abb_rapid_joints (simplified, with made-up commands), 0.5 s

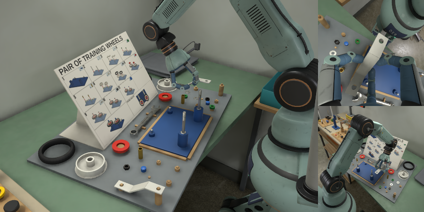R joints 15 27 100 -7 81 -102, 311 -131 139, -62 0 -78, 1 100 0, 28, tips 0 -26 133, 15 12 130, -17 12 131. Torso joints 240. Base. Camera 35 789 644, 35 -77 -53, -91 -42 0
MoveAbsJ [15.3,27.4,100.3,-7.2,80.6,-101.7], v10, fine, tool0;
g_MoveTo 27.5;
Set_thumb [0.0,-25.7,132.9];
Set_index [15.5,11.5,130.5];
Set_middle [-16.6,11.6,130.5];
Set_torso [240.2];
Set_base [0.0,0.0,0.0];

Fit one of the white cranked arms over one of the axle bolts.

MoveAbsJ [9.4,26.1,100.8,-3.9,82.1,-97.2], v150, fine, tool0;
g_MoveTo 12.9;
Set_thumb [0.0,-18.9,129.5];
Set_index [12.0,6.9,128.5];
Set_middle [-14.5,8.0,128.7];
Set_base [-0.1,0.2,0.0];
